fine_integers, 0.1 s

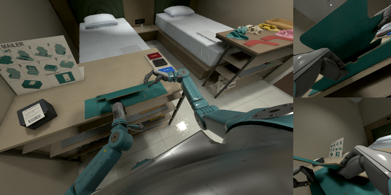R 522 -225 107, -12 92 -36, 91 25 33, 0, tips 13 37 124, 18 48 123, 5 55 126. L 461 -41 47, 57 -22 -80, -82 -5 -57, 0, tips 15 -38 124, 21 -49 125, 4 -52 124. Base. Head -27 53. Camera 142 -33 529, 53 -27 -80, -45 -89 0
52173,-22520,10682,-10994,-18344,-11444,0,1256,3693,12390,1756,4777,12263,538,5501,12645,46072,-4116,4673,-19270,19616,-8455,0,1541,-3801,12352,2149,-4893,12497,411,-5183,12439,0,0,0,-4697,9298

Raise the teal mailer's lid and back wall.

54070,-22872,11376,-12260,-17319,-10935,38,2161,6689,10992,1993,3615,11695,542,3793,11738,46803,-4084,4805,-19891,20373,-7626,24,1933,-6585,11057,1841,-2886,11416,479,-4521,12142,4,-7,0,-4697,9298
